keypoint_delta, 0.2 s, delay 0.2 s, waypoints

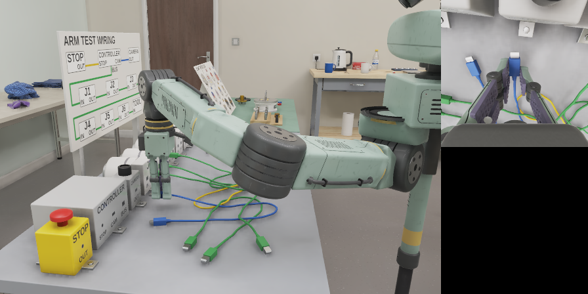R -137 347 830, 0 100 0, 5 0 100, 15. Base. Camera 398, 0 28 96, 100 0 0

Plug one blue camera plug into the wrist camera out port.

R474498516499500515501500485 B500500500
